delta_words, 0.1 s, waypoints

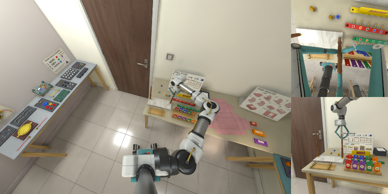R 331 983 626, 0 100 -1, 77 0 -64, 12, tips 0 -12 167, 11 7 167, -9 7 166. Base. Camera 1200, 0 85 53, 100 1 0

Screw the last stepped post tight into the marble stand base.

R right 0 ccw 44 open 7t500496500i504502500m495502500 B500500500
